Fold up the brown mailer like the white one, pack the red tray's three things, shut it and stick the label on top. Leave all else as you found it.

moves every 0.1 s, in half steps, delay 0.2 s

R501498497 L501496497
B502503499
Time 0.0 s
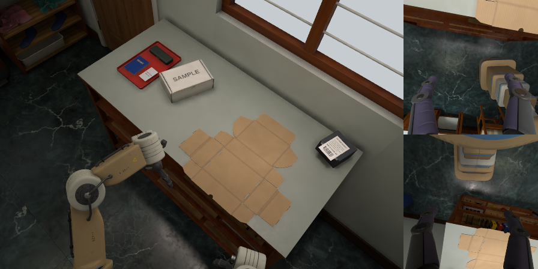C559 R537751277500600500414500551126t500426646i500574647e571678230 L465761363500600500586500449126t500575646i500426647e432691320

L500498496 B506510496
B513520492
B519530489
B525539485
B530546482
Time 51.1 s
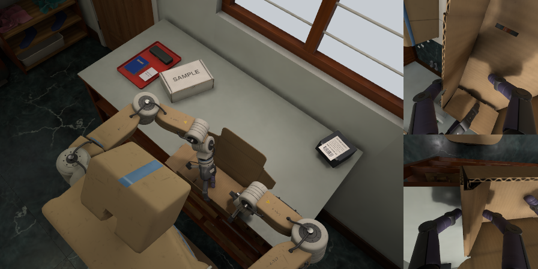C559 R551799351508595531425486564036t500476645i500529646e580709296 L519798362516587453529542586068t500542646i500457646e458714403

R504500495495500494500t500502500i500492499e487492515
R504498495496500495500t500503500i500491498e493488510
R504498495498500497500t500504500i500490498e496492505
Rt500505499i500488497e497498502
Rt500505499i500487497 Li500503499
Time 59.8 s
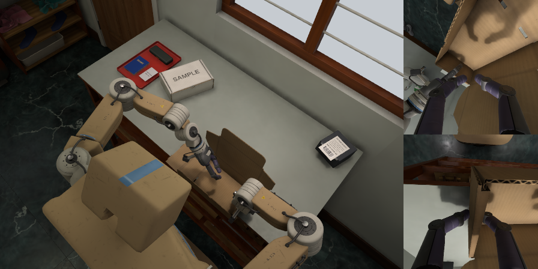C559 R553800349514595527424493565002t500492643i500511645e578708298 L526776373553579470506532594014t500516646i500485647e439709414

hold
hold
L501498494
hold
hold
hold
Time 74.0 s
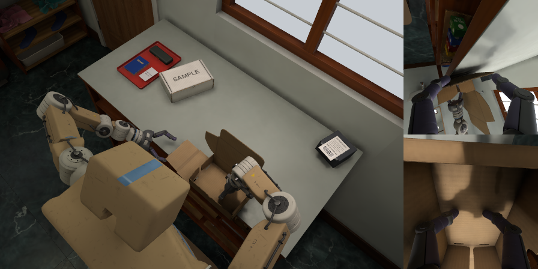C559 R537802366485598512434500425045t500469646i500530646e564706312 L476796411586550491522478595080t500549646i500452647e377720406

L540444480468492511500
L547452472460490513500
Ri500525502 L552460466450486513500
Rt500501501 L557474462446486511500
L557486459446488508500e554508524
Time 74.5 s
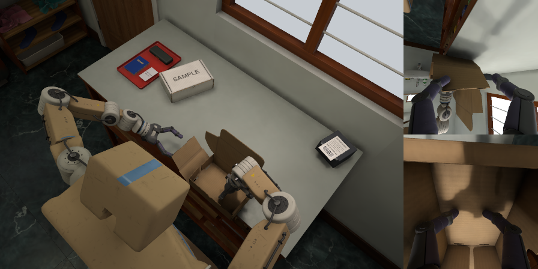C559 R537802366485598512434500425045t500469646i500530646e564706312 L486783406582553480515513598080t500549646i500452647e381716409

L556496458446490506500e557516522
L556500458450488503500e557518519
L556506458456484506500e551524514
L556510458466478511500
Rt500499500 L553518457473468518500
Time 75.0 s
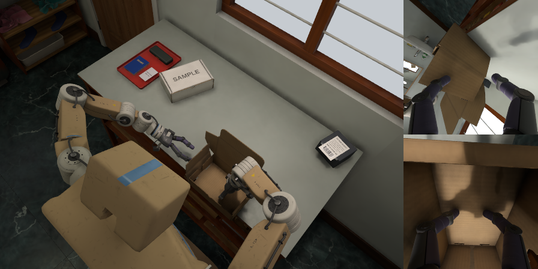C559 R537802366486598513434500425045t500470646i500531646e564706311 L501782395582546466503556583080t500549646i500452647e394720414

L547524456479460526500
L540530460483456538500i500499500
Ri500524502 L533534465486458548500
L525536473489462551500
L515536481490468546500
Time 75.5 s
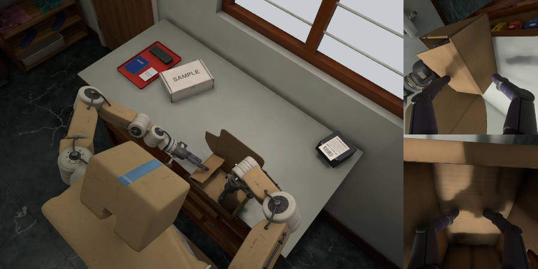C559 R537802366485598513434500425045t500469646i500531646e564706311 L512789386576562483461566564081t500549646i500451646e410723416

L507522490493480528500
L502508496
Rt500499500i500523502
L500500500501500502500i500502500
Lt500495500i500501500
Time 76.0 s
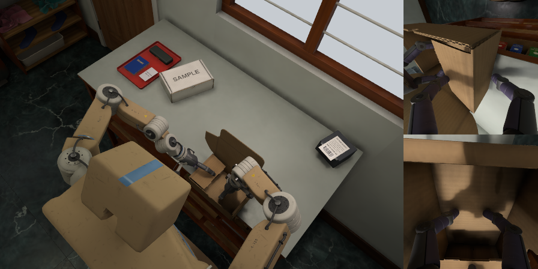C559 R537802366485598513434500425045t500469646i500531646e564706312 L514795384564576489440559553082t500549646i500450646e423721416

L500496497499500498500
L502494496496498495500t500497500
Rt500499501 L502496496500500500500t500499500
Ri500524503 L502500496506502508500t500499500e527482499
L502504496508502514500t500497500i500511500
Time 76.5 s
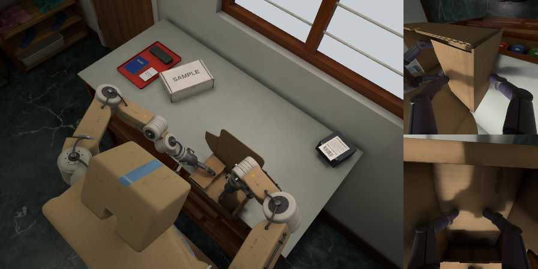C559 R537802366485598513434500425045t500469646i500531646e564706312 L514794384565575489440560553078t500544646i500450646e422721416

L500504497509502516500
Ri500523503 L499504498509502516500t500495500i500512500
L499504498509502516500t500494500i500510500
L499504498511500514500t500494500i500510500
L499504498511500514500t500494499i500510499
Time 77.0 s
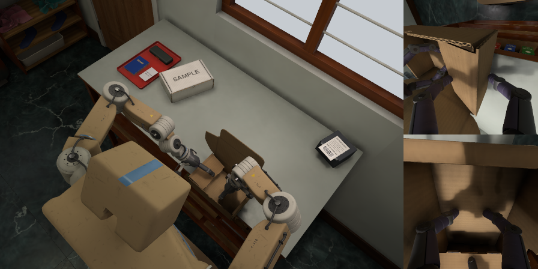C559 R537802366485598513434500425045t500469646i500531647e564706312 L514796384556583493435549558065t500540646i500458646e432716416

L499504498511500514500t500495499i500510499
L500502500508502514500t500495500i500510499
L498502501508502514500t500496500i500510499
L497502500510500513500t500496500i500510499
L497502500510500513500t500496500i500510499
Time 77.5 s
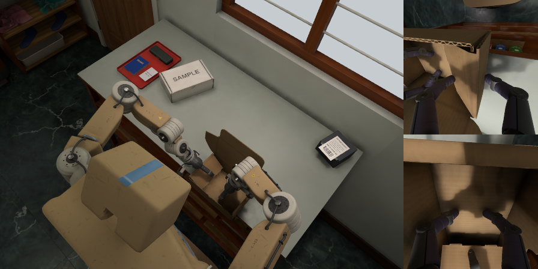C559 R537802366485598513434500425045t500469646i500531647e564706312 L513797384545589500430536562053t500533646i500464646e441712413

L497502500508500511500t500495499
L497500500508500511500i500509499
L496500501508500511500t500496500i500509499
Rt500498500 L496500501510500513500i500509499
L496500501508500511500t500497500i500509499
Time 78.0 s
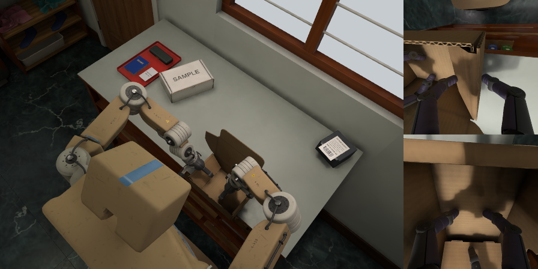C559 R537802366485598513434500425045t500469646i500531647e564706312 L513798385536593507427524564043t500528645i500468646e449709410

Ri500523502 L497498502510500510500t500497499i500509498
L495498504509500508500t500496499i500509498
L494498502506500508500
L494498502506500508500t500498500i500508499
Li500508499
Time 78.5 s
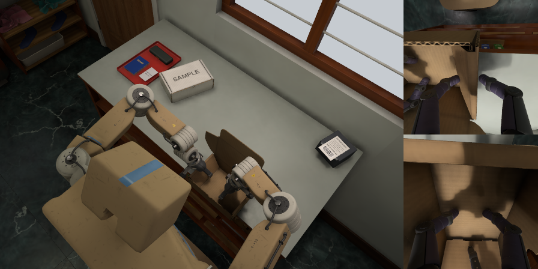C559 R537802366485598513434500425045t500469646i500530646e564706312 L512798386528595513426513566034t500523644i500473646e455707406

Lt500498500i500509498
R499498498500500500500i500524502 Lt500496500i500511498
Rt500499500 Lt500495499i500512497
Ri500518501 Lt500495499i500513497
Ri500498500 Lt500492498i500512497
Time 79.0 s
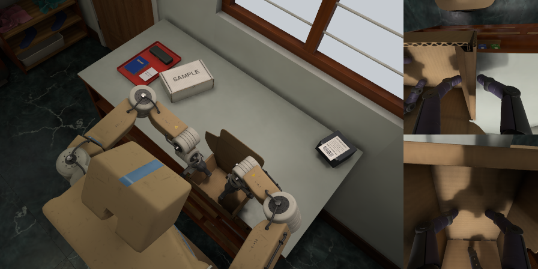C559 R537802366484598512434499425062t500468646i500547649e564706312 L511798386526595515425510566025t500520645i500478645e456707405

Rt500501501i500493500 Lt500491498i500512497
Ri500490499 Lt500490497i500512497
R499504496t500501500i500487499 Lt500488496i500513496
R500512493502500496500i500485499 L499500498501500502500t500487496i500515495
R498518491i500485499 L497500500502500503500t500486495i500516494
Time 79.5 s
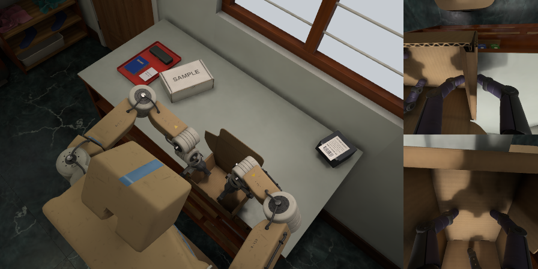C559 R537802366485598512434499425058t500468647i500543648e564706312 L511798387526595515425510566019t500518645i500483645e456707405

R500520493i500484499 L497500500t500486494i500518493
R504518495500502497500i500483499 L496500501502500503500t500485494i500520492
Rt500503500i500482499 L494500502i500521491
Rt500504500i500480499 L494500502500500500500t500484493i500522490
Ri500479499 L494500502498500497500t500484493i500524490
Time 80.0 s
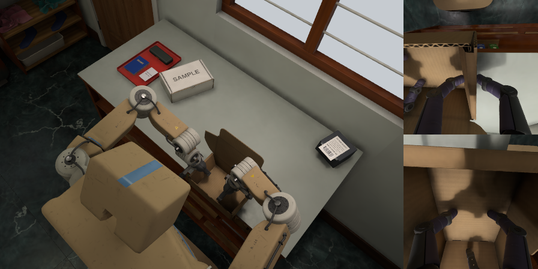C559 R536802365485598512434500425056t500466646i500540646e564706312 L511798387525596517425508566018t500516645i500482646e457707405

Rt500505500i500478498 L494500502495500494500i500526489
Ri500478498 L494500502494500492500t500483492i500527488
R504518495t500505500i500482498 L494500502494500492500i500528487
Rt500504500 L496500501492500493500t500482492i500530486
Ri500496500 L496500501492500493500t500482491i500531485
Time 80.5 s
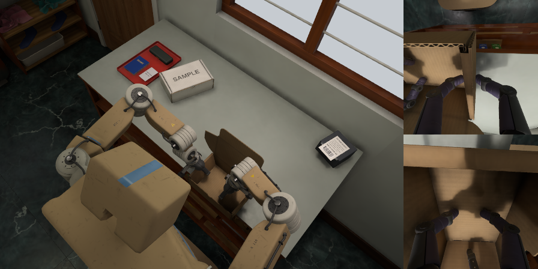C559 R537803366486598514434501425034t500470646i500520645e564706312 L510798387530595512426515565017t500515644i500481646e452708408

Ri500501500 Lt500481491i500532484
Ri500504501 Li500533483
Rt500502501i500507502 Lt500481490i500535482
Rt500501501i500509502 Lt500480490i500536481
Ri500511503
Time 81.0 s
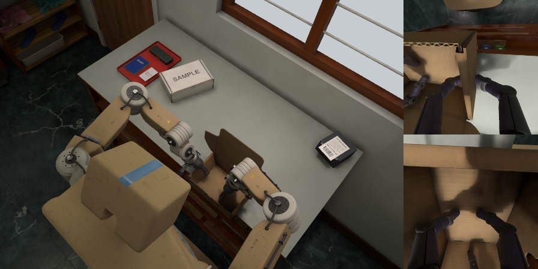C559 R537803366487598515434503425031t500471645i500518644e564706312 L510798387533594509427520565016t500514644i500481646e448709410

Rt500500501i500513503 Lt500479489i500538479
Rt500499501i500515503
Ri500517503 Lt500477488i500539477
Rt500498501i500518503 Lt500477487i500540476
Rt500498502i500519504 L497498500
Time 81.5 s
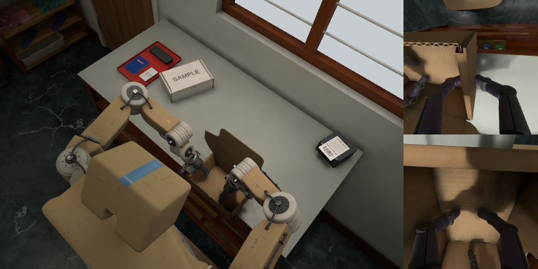C559 R537803366487598515434503425034t500471645i500522644e564706312 L510798387533594509427520565016t500514644i500482646e448709410

Rt500497502i500519504 Lt500476486i500539476
Ri500520504 L499498498498500497500t500474486i500536477
Rt500496501i500520503 L500496497493500490500t500477487i500530482
Rt500495501i500521503 L499496498489500486500t500482492i500522489
Ri500522503 L499496498486500485500t500488496i500515494
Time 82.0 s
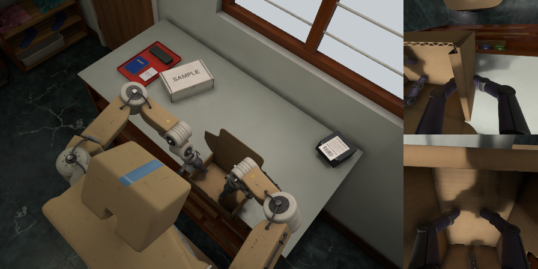C559 R537802366487598514434502425038t500471646i500526645e564706312 L510799388535593507427523564003t500510642i500491643e446710411

Rt500495501i500522503 L500496497489500488500t500491497i500513495
Rt500494501i500523503 Li500514494
L502498496t500487494i500519490
Ri500523503 Lt500484492i500523487
Rt500493501i500524503 Lt500481490i500527484
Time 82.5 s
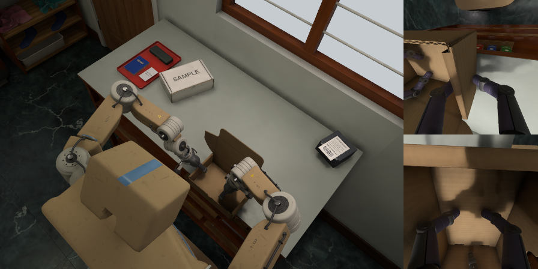C559 R537802366487598514434501425040t500471646i500528645e564706312 L510799388542591501429532563004t500510643i500489645e438713414

R499510488t500510501i500496503 L502498496504500502500t500477486i500533478
R499496488i500491502 L504498495510500510500t500474484i500536474
R500468490t500512500i500490501 L505496494515500516500
R501432494t500507499i500494500 L502496493516500518500t500476485
R498414497506508508500t500505499i500493499 L501494494516500518500t500479488i500533479
R495426494511520522500t500513495i500481493 L498496497517500519500i500532480
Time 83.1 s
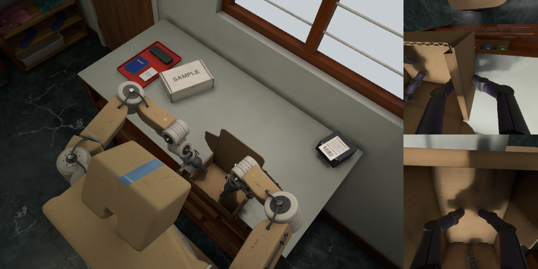C559 R537796365486598513434501425021t500482646i500520647e565701310 L510799387534594508427521565003t500509643i500490644e447710410

R496440491518532534500t500502500i500496500 L500496497514500515500t500484492i500524487
R492450489523540540500t500508497i500488495 Lt500490495i500516492
R486458488524544545500t500495502i500506503 Lt500491496i500513494
R481468492525544546500i500506502e561546411 L498498497501500502500
R482476499521542547500e545554423 Lt500488495i500515494
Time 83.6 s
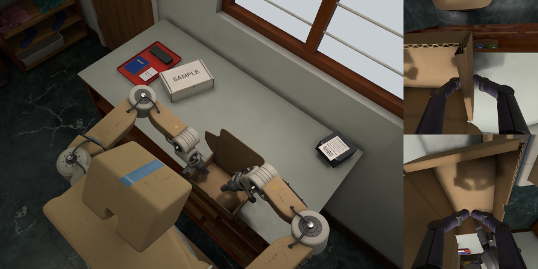C559 R535781364467588535417490446000t500490644i500507644e582702293 L510798387525595516425508566004t500511644i500490644e456708405

R482482506510540550500
R485490524500538553500
R486494541491536554500 Lt500487494i500516493
R485494557487534555500
R481496565485534557500
